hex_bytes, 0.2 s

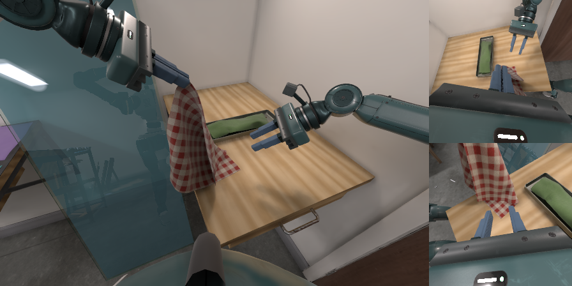R 115 307 351, -77 63 10, 6 -9 99, 36. L -64 127 329, 69 61 39, 19 37 -91, 2. Base. Head -2 42. Camera 1251, 0 67 74, 100 0 0

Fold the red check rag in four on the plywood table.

8727C38007F8932873AC491E76673C7FE8076F0F96800800800800800
